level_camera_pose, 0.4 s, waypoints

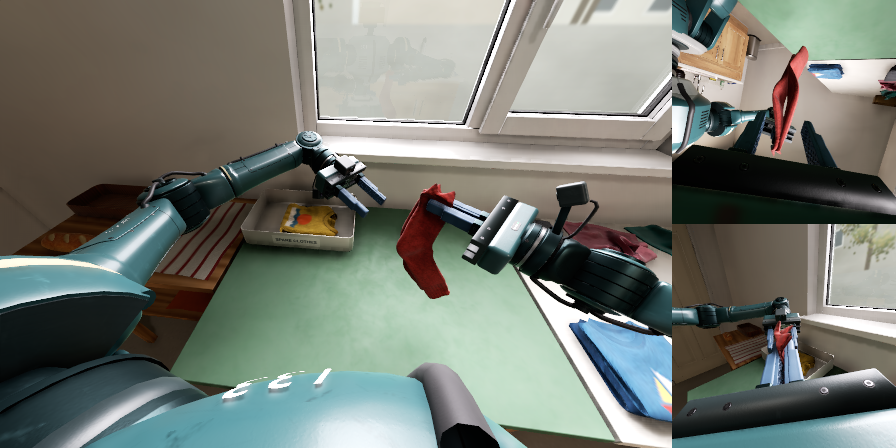R 169 226 300, -70 0 71, 70 -15 70, 4. L 75 288 382, 68 31 -67, 70 0 71, 50. Base. Head 22 42. Camera 578, 0 67 74, 100 0 0
R542557325430500571570485570004 L519572346568531433570500571050 B500500500 E500500

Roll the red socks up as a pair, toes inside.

R542548325430500571570485570000 L519563346567532433571500571050 E499500
